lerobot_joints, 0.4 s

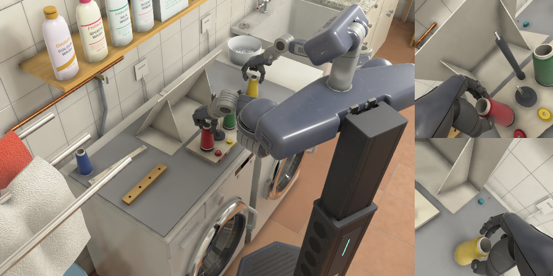R joints 34 78 -91 59 88 -47 -14, 658 -163 105, 0 0 -100, 81 59 0, 51, tips 15 14 124, 24 80 125, 7 80 126, -10 40 66, -21 39 59. L joints -73 70 96 123 -48 -66 -38, 436 190 138, 0 0 -100, -96 -27 0, 33, tips 15 -23 124, 24 -71 126, 6 -71 125, -10 -43 56, -22 -42 51. Torso joints 636. Base. Camera -605 739 1229, 63 -33 -70, -47 -88 0
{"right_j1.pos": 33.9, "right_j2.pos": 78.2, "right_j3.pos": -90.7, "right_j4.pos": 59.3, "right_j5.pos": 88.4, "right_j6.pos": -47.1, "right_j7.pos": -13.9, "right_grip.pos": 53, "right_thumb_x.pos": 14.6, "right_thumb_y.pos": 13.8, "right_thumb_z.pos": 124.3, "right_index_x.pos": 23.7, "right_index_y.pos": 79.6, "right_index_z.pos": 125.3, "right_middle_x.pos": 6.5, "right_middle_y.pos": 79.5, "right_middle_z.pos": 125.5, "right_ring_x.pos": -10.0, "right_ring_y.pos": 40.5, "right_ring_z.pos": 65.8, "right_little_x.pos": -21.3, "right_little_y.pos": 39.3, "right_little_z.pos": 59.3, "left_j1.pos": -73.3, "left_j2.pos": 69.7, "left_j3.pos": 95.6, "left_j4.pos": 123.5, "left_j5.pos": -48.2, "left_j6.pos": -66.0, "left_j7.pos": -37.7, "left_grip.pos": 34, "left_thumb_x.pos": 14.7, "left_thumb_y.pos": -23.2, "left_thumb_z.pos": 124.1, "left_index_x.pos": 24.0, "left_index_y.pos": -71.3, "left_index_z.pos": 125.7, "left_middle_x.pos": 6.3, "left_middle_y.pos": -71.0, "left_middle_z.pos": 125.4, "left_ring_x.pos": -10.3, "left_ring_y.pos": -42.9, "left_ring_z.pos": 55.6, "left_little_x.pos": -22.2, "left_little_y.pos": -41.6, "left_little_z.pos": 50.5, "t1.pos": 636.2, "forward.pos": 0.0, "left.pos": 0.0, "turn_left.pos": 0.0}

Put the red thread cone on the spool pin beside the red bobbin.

{"right_j1.pos": 33.8, "right_j2.pos": 78.2, "right_j3.pos": -90.7, "right_j4.pos": 59.2, "right_j5.pos": 88.4, "right_j6.pos": -47.1, "right_j7.pos": -13.9, "right_grip.pos": 53, "right_thumb_x.pos": 14.8, "right_thumb_y.pos": 14.3, "right_thumb_z.pos": 124.3, "right_index_x.pos": 23.7, "right_index_y.pos": 79.8, "right_index_z.pos": 125.4, "right_middle_x.pos": 6.5, "right_middle_y.pos": 79.6, "right_middle_z.pos": 125.5, "right_ring_x.pos": -10.0, "right_ring_y.pos": 40.4, "right_ring_z.pos": 65.9, "right_little_x.pos": -21.0, "right_little_y.pos": 39.4, "right_little_z.pos": 59.0, "left_j1.pos": -73.6, "left_j2.pos": 69.0, "left_j3.pos": 96.6, "left_j4.pos": 123.1, "left_j5.pos": -47.2, "left_j6.pos": -65.3, "left_j7.pos": -37.5, "left_grip.pos": 19, "left_thumb_x.pos": 16.2, "left_thumb_y.pos": -37.2, "left_thumb_z.pos": 120.8, "left_index_x.pos": 22.8, "left_index_y.pos": -62.4, "left_index_z.pos": 123.3, "left_middle_x.pos": 6.0, "left_middle_y.pos": -64.1, "left_middle_z.pos": 122.9, "left_ring_x.pos": -10.6, "left_ring_y.pos": -42.3, "left_ring_z.pos": 56.1, "left_little_x.pos": -21.9, "left_little_y.pos": -41.6, "left_little_z.pos": 50.5, "t1.pos": 636.2, "forward.pos": 0.0, "left.pos": 0.1, "turn_left.pos": 0.0}
